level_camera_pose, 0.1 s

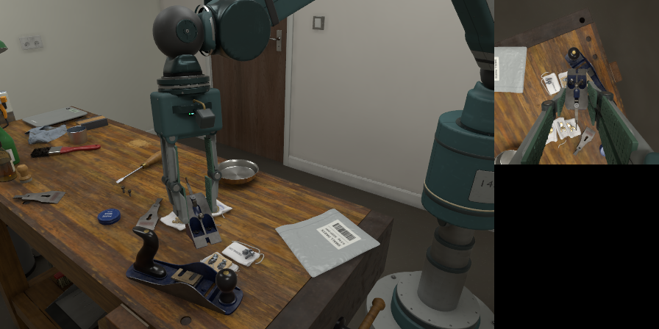R -105 373 592, 3 98 -17, -88 -5 -47, 49. Camera 526, -1 45 90, 100 2 0
R474593398503598483412495453049

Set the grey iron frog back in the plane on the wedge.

R472593395502599485420492440039
